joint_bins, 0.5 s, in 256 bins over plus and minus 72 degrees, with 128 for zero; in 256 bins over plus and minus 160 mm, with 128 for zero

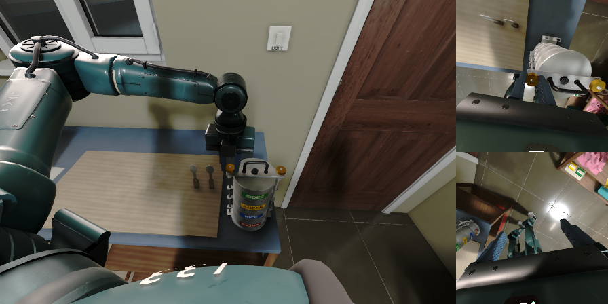R joints 165 92 -134 127 -72 116 -111, 281 -381 379, 0 1 -100, -48 -88 -1, 110. L joints 102 43 -104 113 96 -81 83, 415 157 248, 0 0 -100, 26 -96 0, 25. Torso joints 479. Base. Head 23 43. Camera 106 32 612, 67 29 -68, 39 -92 0

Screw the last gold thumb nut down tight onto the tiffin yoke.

128 128 128 128 128 128 128 255 125 128 132 128 126 125 30 0 128 128 128 128 128 128
